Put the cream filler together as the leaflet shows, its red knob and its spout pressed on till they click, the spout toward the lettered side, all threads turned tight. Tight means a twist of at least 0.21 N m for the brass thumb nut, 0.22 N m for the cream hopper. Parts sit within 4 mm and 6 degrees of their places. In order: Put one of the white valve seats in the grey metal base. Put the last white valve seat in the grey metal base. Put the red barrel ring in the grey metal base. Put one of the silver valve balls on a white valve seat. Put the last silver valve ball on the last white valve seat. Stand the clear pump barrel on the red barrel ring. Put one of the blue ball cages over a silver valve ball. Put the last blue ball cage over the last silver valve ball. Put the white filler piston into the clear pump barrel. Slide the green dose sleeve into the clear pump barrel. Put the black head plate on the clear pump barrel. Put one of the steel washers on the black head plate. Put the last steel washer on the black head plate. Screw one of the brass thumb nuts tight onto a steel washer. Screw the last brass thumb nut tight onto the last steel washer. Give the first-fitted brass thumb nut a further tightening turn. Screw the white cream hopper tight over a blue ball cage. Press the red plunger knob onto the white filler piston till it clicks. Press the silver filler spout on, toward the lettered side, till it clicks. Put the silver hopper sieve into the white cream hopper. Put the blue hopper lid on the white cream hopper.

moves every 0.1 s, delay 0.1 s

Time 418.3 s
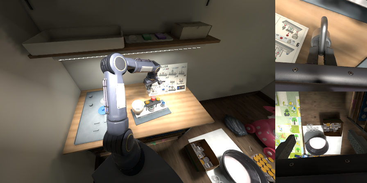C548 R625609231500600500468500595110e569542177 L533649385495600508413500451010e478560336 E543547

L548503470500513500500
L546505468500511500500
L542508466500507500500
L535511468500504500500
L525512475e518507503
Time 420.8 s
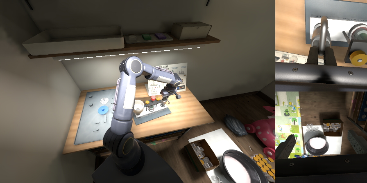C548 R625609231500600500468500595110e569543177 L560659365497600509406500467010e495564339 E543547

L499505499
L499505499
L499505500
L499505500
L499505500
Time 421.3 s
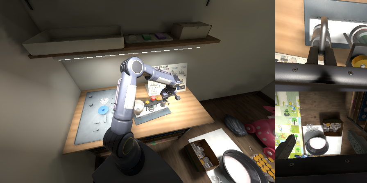C548 R625609231500600500468500595110e569543177 L560662365497600509406500466010e496565340 E543547

L499505499
L499505499
L499504499
hold
hold
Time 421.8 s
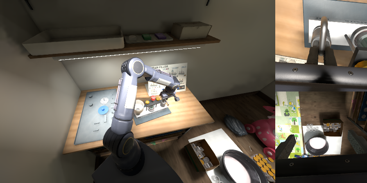C548 R625609231500600500468500595110e569543177 L559665365497600509406500466010e497566340 E543547

L499499500
hold
hold
L499499499
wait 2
L499501499
L499503499
L499506500
L499509500
L499512500
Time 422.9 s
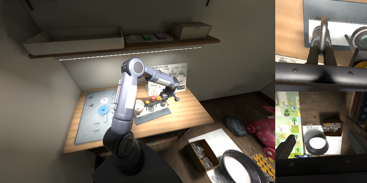C548 R625609232500600500468500595110e570543178 L560665365497600509406500466010e497567341 E543547

L499514500
L499516499
hold
L498516500
L498516500
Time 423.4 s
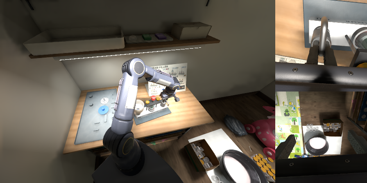C548 R626609232500600500468500595110e570542178 L560665366497599510406500467010e498567341 E543547

L498517500
hold
hold
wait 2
L500501500
L499501500
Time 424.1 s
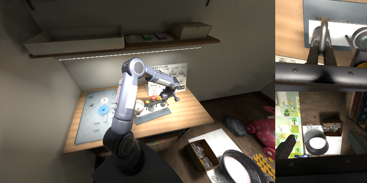C548 R626609232500600500468500595110e570543178 L560665366497600509406500466010e498567341 E543547

hold
hold
hold
hold
L499499499
hold
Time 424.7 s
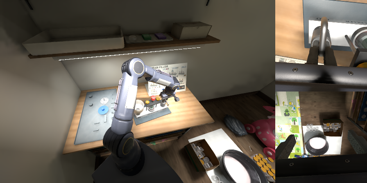C548 R625609232500600500468500595110e569543177 L560665365497600509406500466010e497566340 E543547

hold
hold
L499499499500500500507
hold
hold
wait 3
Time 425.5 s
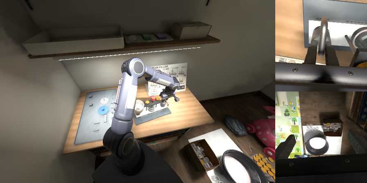C548 R625609231500600500468500595110e569543177 L559665365497600509406500466017e497566340 E543547

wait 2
L499491500
L499480500
L500466500
L498458500
L493460501
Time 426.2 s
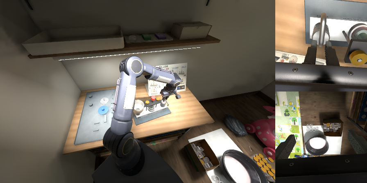C548 R625609231500600500468500595110e569543177 L559653365497600509406500467017e494562336 E543547

L484470502500500500514
L469482507
L456489510e467490491
L447494512499499500500
L444496512
